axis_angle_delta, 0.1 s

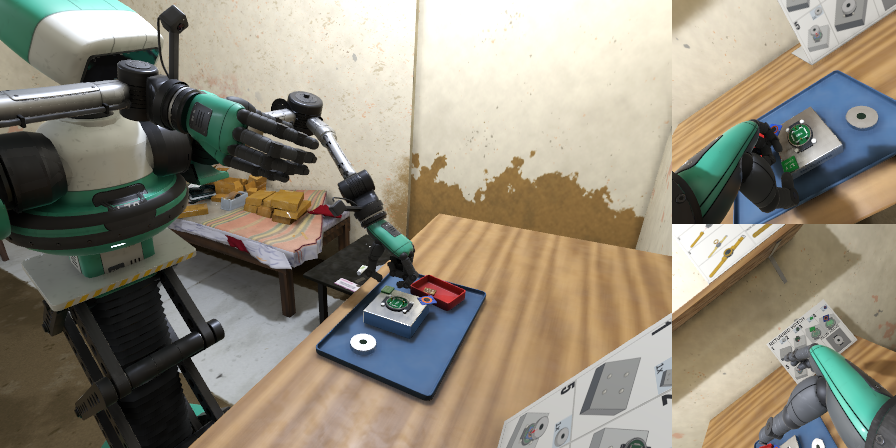R 450 116 399, 43 83 -35, 88 -48 -6, 96, tips 15 -12 123, 21 106 124, 4 106 125, -13 107 122, -28 104 102. L 439 362 45, 2 -14 -99, -99 -15 0, 19, tips 16 -23 106, 17 -71 107, 6 -43 74, -10 -40 66, -21 -39 60. Base. Camera 851 -250 502, -62 68 -39, 75 66 -3

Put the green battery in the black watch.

right position: 0.0 0.0 0.0
left position: 0.0 0.0 0.5; rotation: 0.04 0.04 1.00 8.0; gripper: 2.0; thumb: 0.0 0.0 0.0; index: 0.0 0.0 0.0; middle: 0.0 0.0 -0.1; ring: 0.0 0.0 -0.1; little: 0.0 0.0 0.0
base: 0.0 0.0 0.0
